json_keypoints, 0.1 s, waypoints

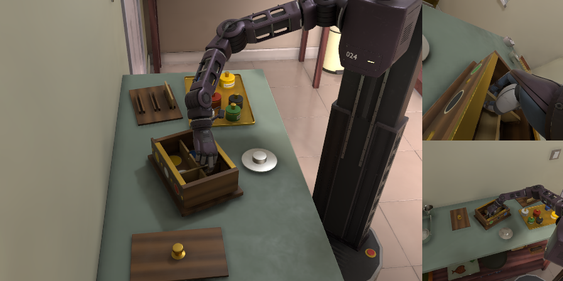R 596 -211 56, 18 0 -98, 48 87 9, 10, tips 12 27 105, 20 49 107, 7 51 105, -8 30 54, -18 33 45. Base. Camera 1314 406 914, -60 -50 -62, -65 76 1
{"arm": {"points": [574.0, -211.3, 174.4, 588.6, -224.4, 55.0, 603.2, -197.8, 57.8], "thumb": [12.2, 26.9, 104.8], "index": [19.9, 48.9, 107.3], "middle": [6.6, 51.0, 104.9], "ring": [-7.6, 30.2, 54.0], "little": [-17.7, 32.8, 44.5]}, "base": [0.0, 0.0, 0.000]}

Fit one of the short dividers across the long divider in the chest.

{"arm": {"points": [574.1, -211.1, 174.6, 586.3, -228.7, 54.8, 606.0, -193.0, 58.5], "thumb": [12.9, 21.6, 103.8], "index": [20.1, 55.5, 104.5], "middle": [5.6, 55.3, 104.9], "ring": [-7.7, 30.2, 53.5], "little": [-17.7, 32.8, 46.3]}}
